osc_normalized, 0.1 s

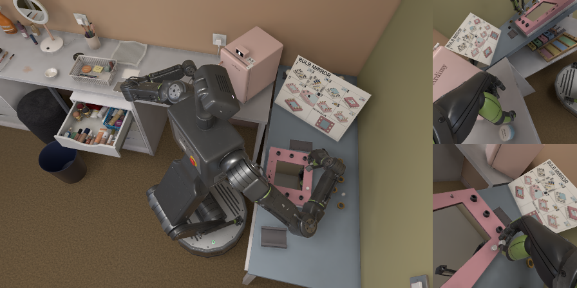R 471 -241 81, 1 3 -100, 44 90 3, 6, tips 15 36 124, 24 58 125, 6 58 124, -10 42 56, -22 42 51. L 254 339 137, -1 0 -100, -78 63 0, 37, tips 15 -12 124, 15 -82 125, 6 -44 74, -9 -41 66, -21 -39 60. Base. Camera -281 -530 1441, 27 41 -87, 84 -55 0

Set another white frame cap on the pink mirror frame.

[-0.104, 0.094, 0.008, -0.008, -0.009, 0.018, 1.00, 0.000, 0.000, 0.000, 0.000, 0.000, 0.000, 0.000, 0.000, 0.000, 0.000, 0.000, 0.000, 0.000, 0.000, 0.000, 0.000, 0.000, 0.000, 0.000, 0.000, 0.000, 0.24, 0.000, 0.000, 0.000, 0.000, 0.000, 0.000, 0.000, 0.000, 0.000, 0.000, 0.000, 0.000, 0.000, 0.000, 0.000, 0.000, 0.000, 0.000]
